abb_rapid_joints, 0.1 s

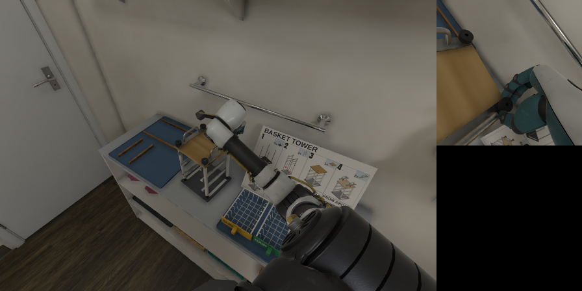R joints 14 38 101 9 -91 54, 459 -502 254, 1 0 -100, 60 -80 0, 18, tips 14 31 124, 24 64 125, 6 63 125, -10 43 56, -22 42 51. Torso joints 459. Base. Head -43 43. Camera 51 -62 786, 53 -50 -68, -68 -73 0
MoveAbsJ [13.6,38.5,101.2,8.8,-91.5,54.0], vmax, fine, tool0;
g_MoveTo 17.7;
Set_thumb [14.5,30.9,124.0];
Set_index [24.0,64.5,125.3];
Set_middle [5.7,62.7,124.9];
Set_ring [-10.0,43.0,55.8];
Set_little [-21.9,41.9,50.6];
Set_torso [458.9];
Set_base [0.0,0.0,0.0];
Set_head [-43.0,43.0];

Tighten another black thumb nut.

MoveAbsJ [9.7,44.4,103.4,18.0,-84.7,48.0], vmax, fine, tool0;
g_MoveTo 20.3;
Set_thumb [14.4,28.9,124.0];
Set_index [24.0,66.5,125.3];
Set_middle [5.7,65.7,124.9];
Set_ring [-10.1,43.3,55.7];
Set_little [-21.5,41.9,50.5];
Set_head [-42.9,42.8];
